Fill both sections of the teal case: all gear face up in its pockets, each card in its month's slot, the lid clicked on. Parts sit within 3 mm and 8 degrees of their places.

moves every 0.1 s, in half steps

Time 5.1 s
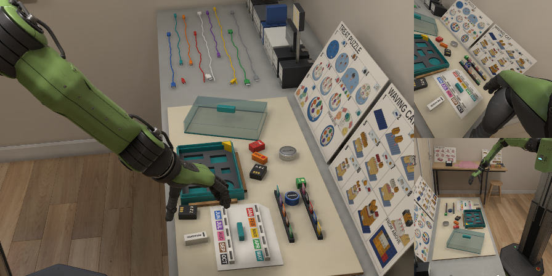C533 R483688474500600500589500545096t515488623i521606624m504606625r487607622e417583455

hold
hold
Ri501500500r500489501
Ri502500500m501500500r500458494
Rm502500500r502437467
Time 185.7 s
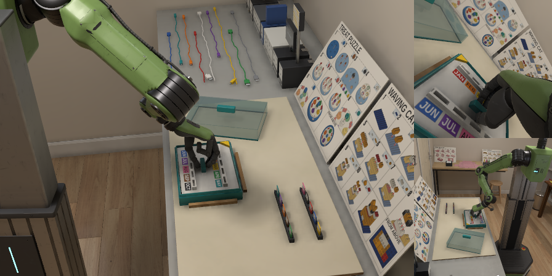C533 R484727567508596472599495511014t515531624i524560625m506561626r490543555e473644515

hold
R500500500
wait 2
R498484499499498497500t500501500
R500468500501496494500i500500499
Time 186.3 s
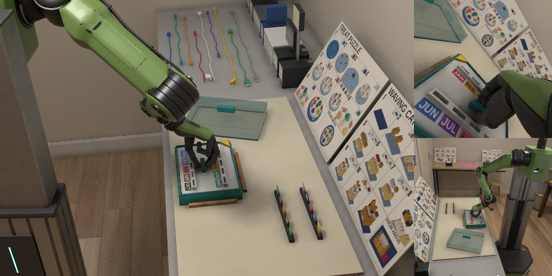C533 R484726566509596472599494512014t515531624i524560625m506561626r490543555e474643515

R512466503500490493500i500501500m500502500r500499504
R527474505497482493500r500498506
R556488508497476493500r500498506
R583498513496474491500i500501500r500499505
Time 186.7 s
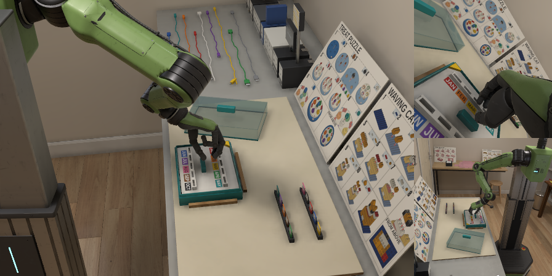C533 R491720567517595473597489523015t515532624i524561625m507562626r490541561e481633519

R599504513496476491500t500499500r500499504
R602508512498480492500r500500503
R603510511500484493500
R602510510502486497500r500500501
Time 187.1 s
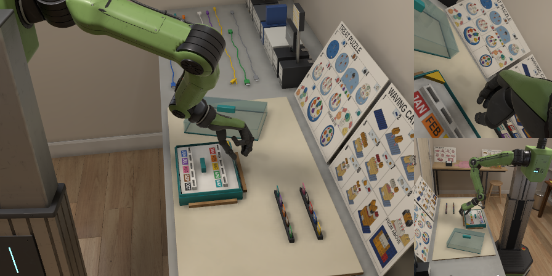C533 R512722570526593474591485538016t515531624i524562625m507563626r490540565e489623528

R602512505506488501500
R602514501508492507500
R595514497510494511500
R588510492514496515500
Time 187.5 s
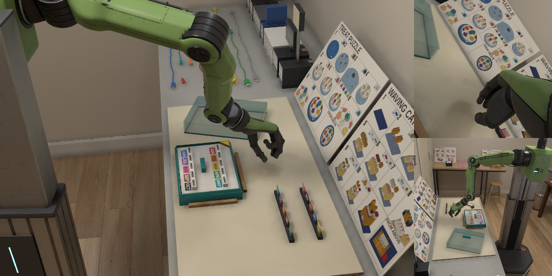C533 R533725570524595480589487543016t515531624i524562625m507563626r490540566e492618533

R581504490515498518500
R571500487516500519500
R563494484516500519500
R558488481516500519500
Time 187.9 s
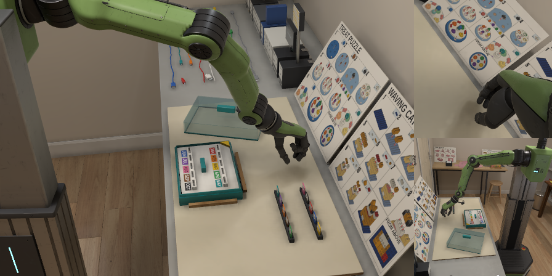C533 R547726568512599490590493542016t515531624i524562625m507563626r490540566e492617534

R546486481515500518500
R533486485511502513500
R517490491507502509500
R507494497
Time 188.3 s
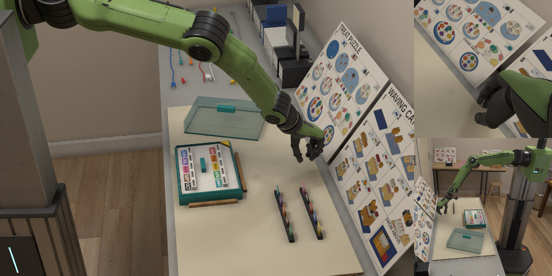C533 R556723564500600499591500541016t515531624i524562625m507563626r490540566e492618534

hold
hold
hold
B500500495
R500500500 B500500483
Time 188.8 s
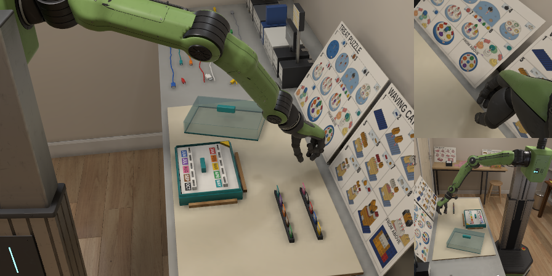C533 R556723564500600500591500541016t515531624i524562625m507563626r490540566e492618534

R499500497 B500500464
R501500494 B500500448
B500500437
R500500496 B500500433
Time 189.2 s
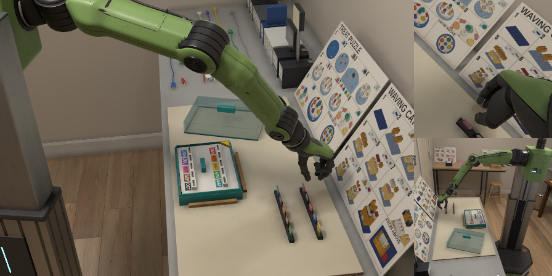C533 R558723538500600500596500529016t515531624i524562625m507563626r490540566e490618517

B500500435
B500500444
B500500459
R499498504 B500500477
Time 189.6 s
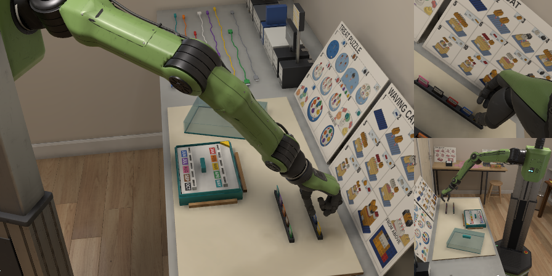C533 R555723506500600500599500513016t515531624i524562625m507563626r490540566e485619497

hold
R501498506
hold
hold
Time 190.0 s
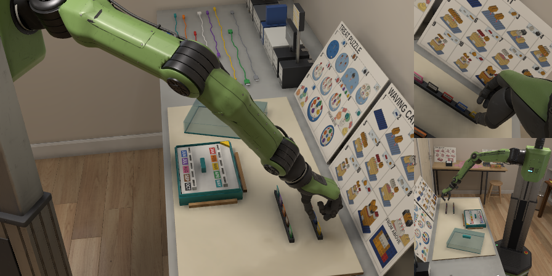C533 R555723505500600500599500511016t515531624i524562625m507563626r490540566e485618496

hold
R499500494
R503500488500502500500
R502500490
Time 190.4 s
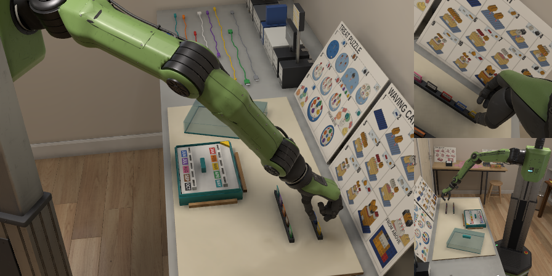C533 R555723504500600500599500511016t515531624i524562625m507563626r490540566e484619496

hold
R500500500500500500500
hold
hold
R500504502
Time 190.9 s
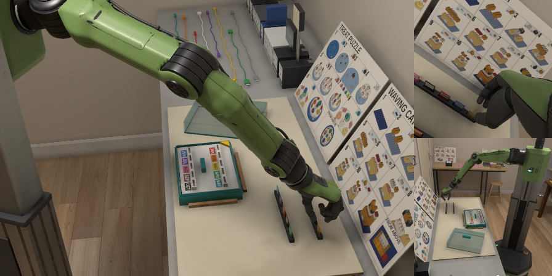C533 R555723503500600500599500510016t515531624i524562625m507563626r490540566e484619495

R500518502e500518500
R500532500e500532500
R500538500e500538500
R500532500e500534500
